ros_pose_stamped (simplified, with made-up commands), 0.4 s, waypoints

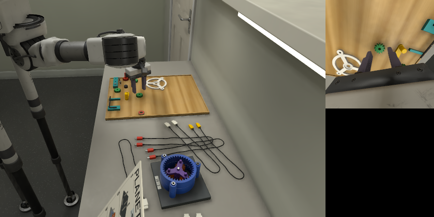R 599 169 52, 0 0 -100, -86 -51 0, 43. Base. Camera 587 -802 641, 11 80 -59, 99 -12 2
pose: {position: {x: 0.5994, y: 0.1694, z: 0.0518}, orientation: {x: -0.868, y: 0.496, z: 0.000, w: 0.002}}
gripper: {position: 0.0429}
base: {forward: 0.0000, left: 0.0000, turn_left: 0.000}

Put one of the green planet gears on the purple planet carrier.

pose: {position: {x: 0.5993, y: 0.1697, z: 0.0286}, orientation: {x: -0.868, y: 0.496, z: -0.001, w: 0.002}}
base: {forward: -0.0001, left: 0.0000, turn_left: 0.000}
